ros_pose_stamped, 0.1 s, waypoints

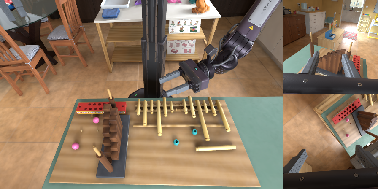R 466 -343 455, 20 26 -94, 14 95 29, 110. L 486 240 297, 63 -76 -18, -77 -64 1, 50. Base. Camera 831 310 662, -59 -28 -76, -37 93 -5
right_pose: {position: {x: 0.4658, y: -0.3426, z: 0.4552}, orientation: {x: 0.084, y: 0.983, z: 0.138, w: 0.092}}
right_gripper: {position: 0.1100}
left_pose: {position: {x: 0.4860, y: 0.2402, z: 0.2967}, orientation: {x: 0.696, y: -0.323, z: 0.579, w: 0.274}}
left_gripper: {position: 0.0501}
base: {forward: 0.0000, left: 0.0000, turn_left: 0.000}

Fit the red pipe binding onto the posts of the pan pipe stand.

right_pose: {position: {x: 0.4634, y: -0.3478, z: 0.4429}, orientation: {x: 0.075, y: 0.965, z: 0.216, w: 0.128}}
left_pose: {position: {x: 0.4862, y: 0.2408, z: 0.2964}, orientation: {x: 0.698, y: -0.319, z: 0.578, w: 0.277}}
base: {forward: 0.0000, left: -0.0001, turn_left: -0.001}
